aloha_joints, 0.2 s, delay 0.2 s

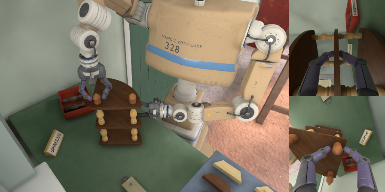R joints 132 17 -132 90 -62 39 -150, 435 -227 290, 0 0 -100, 62 -79 0, 34, tips 0 -25 146, 0 25 147. L joints 17 6 -72 86 3 5 17, 304 -179 137, 36 -93 1, 0 0 -100, 5, tips 0 11 145, 0 -11 145. Torso joints 512. Base. Camera 870 202 802, -67 -35 -66, -46 89 0
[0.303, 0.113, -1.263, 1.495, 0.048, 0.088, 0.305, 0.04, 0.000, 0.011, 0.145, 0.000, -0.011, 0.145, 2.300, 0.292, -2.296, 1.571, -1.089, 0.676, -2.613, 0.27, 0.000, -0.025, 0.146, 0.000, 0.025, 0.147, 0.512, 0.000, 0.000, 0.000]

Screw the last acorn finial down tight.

[0.304, 0.113, -1.263, 1.495, 0.048, 0.088, 0.305, 0.00, 0.000, -0.019, 0.126, 0.000, 0.032, 0.113, 2.290, 0.297, -2.281, 1.554, -1.115, 0.675, -2.516, 0.07, 0.000, -0.017, 0.145, 0.000, 0.015, 0.146, 0.512, 0.000, 0.000, 0.000]
